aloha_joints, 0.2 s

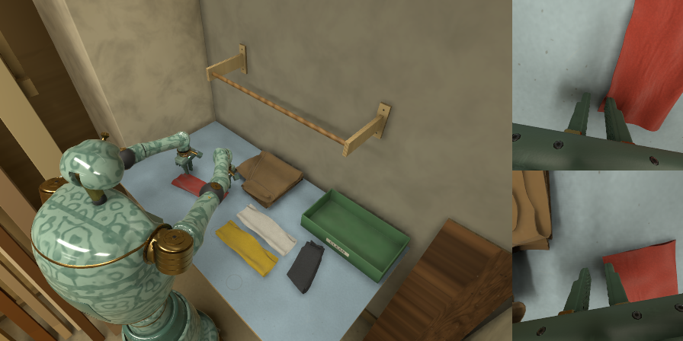R joints 77 -9 -72 22 92 -96 -27, 605 -50 24, 0 -1 -100, -100 7 0, 22. L joints 78 13 -79 37 102 -95 -41, 624 197 24, -1 1 -100, -100 7 1, 22. Torso joints 351. Base. Camera -230 -671 1158, 62 34 -70, 45 -89 -2
[1.354, 0.220, -1.387, 0.638, 1.784, -1.665, -0.720, 0.20, 1.340, -0.155, -1.258, 0.378, 1.610, -1.672, -0.468, 0.20, 0.351, 0.000, 0.000, 0.000]

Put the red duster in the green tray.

[1.365, 0.278, -1.385, 0.758, 1.792, -1.692, -0.650, 0.35, 1.330, -0.063, -1.254, 0.591, 1.625, -1.745, -0.334, 0.35, 0.351, 0.000, 0.000, 0.000]
